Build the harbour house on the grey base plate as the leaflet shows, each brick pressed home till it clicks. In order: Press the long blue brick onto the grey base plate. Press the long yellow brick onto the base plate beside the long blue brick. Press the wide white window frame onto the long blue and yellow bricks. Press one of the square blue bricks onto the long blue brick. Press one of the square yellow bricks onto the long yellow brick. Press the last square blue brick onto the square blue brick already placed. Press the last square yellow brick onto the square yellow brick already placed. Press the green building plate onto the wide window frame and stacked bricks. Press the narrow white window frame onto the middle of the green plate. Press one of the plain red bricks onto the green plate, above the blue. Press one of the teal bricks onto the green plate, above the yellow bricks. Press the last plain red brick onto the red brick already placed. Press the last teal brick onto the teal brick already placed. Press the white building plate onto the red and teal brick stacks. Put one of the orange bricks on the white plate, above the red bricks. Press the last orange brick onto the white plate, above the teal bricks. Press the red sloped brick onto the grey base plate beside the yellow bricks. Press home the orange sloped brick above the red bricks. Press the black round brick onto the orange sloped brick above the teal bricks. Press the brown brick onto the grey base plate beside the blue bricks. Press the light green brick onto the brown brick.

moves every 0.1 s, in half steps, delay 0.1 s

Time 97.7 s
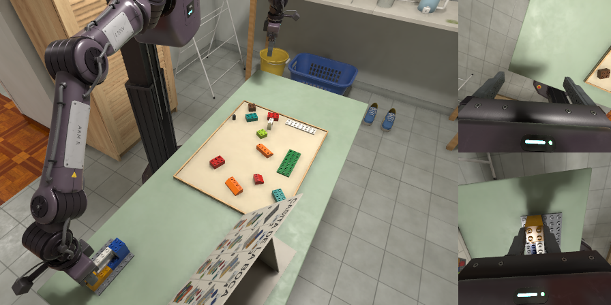C548 R412687312500600500416501554031e422576380 L551658558500600500478500403110e519543607

R500508502
R500502502
R498500502
R498500504
hold
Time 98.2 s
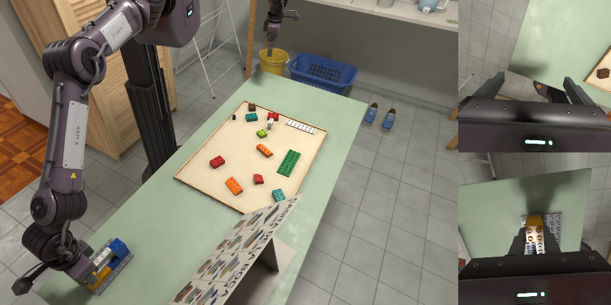C548 R412687312500600500416500553031e421575380 L550658557500600500478500403110e519543607

hold
R500500504500500500515
hold
hold
hold
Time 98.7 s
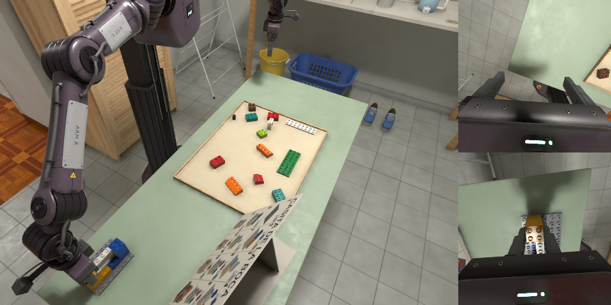C548 R412687312500600500416500554036e421575380 L550658557500600500478500403110e519543607

R498498502
hold
R498494502
R500476504
R509460511
R534458532
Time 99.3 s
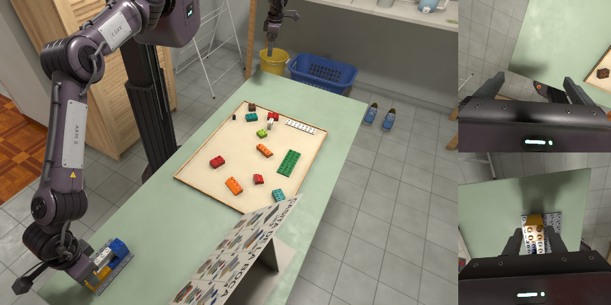C548 R412684312500600500416500554046e418572381 L550658557500600500478500403110e518543608

R564464552
R585474564
R595484571
R598494575
R598500575
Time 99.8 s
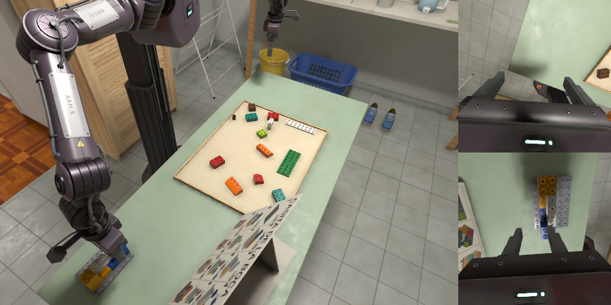C548 R433677327500600499415500553046e408564386 L550658557500600500478500403110e519543608

R598504573502498500500
R598504573
R598504575
R598504575
R598504575
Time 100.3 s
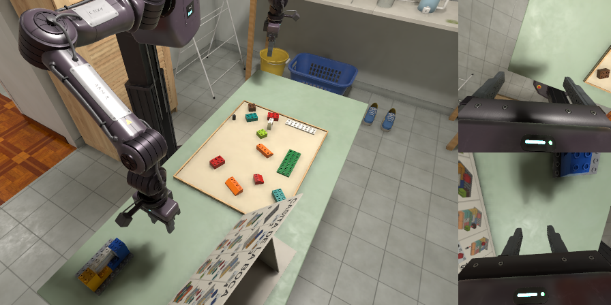C548 R458678345500600500415500553046e410566385 L550658557500600500478500403110e519543607

R598504575500498500500
R596504575
R596502575
R598502573
R598504575
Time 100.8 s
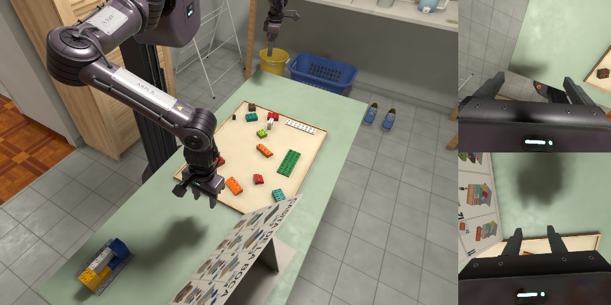C548 R486679366500600500415500552046e423573380 L550658557500600500478500403110e519543608

R598504575500498500500
R598502573e594534499
R596502573e597526505
R596504573
R598504575
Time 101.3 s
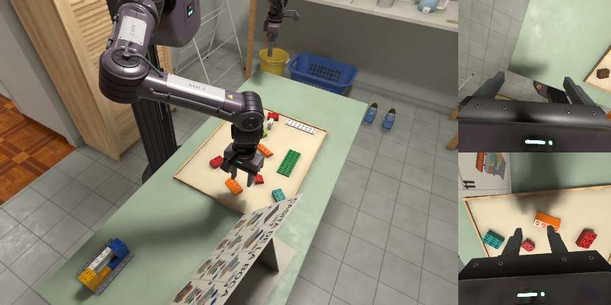C548 R514681386500600500414500551046e447582379 L550658557500600500478500403110e518543608

R596504575
R596506573500498498500
R591508572
R583510564
R572510555500500500500
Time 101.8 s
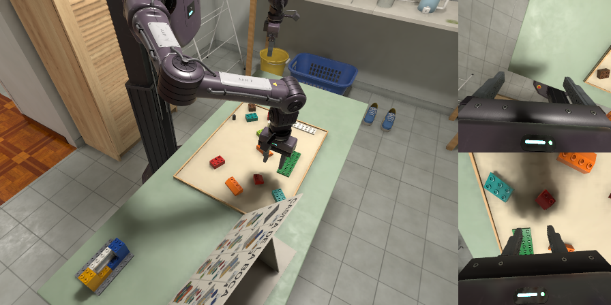C548 R544683408500600500414500550046e479590390 L551658557500600500478500403110e518543608

R557514544
R543518535
R526520522
R513518511
R504510504
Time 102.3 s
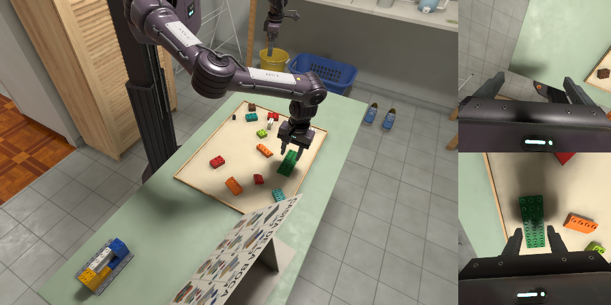C548 R557687417499600500414499550046e489593399 L551658558500600500478500403110e518543608

hold
R498498500
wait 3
R496498498
hold
hold
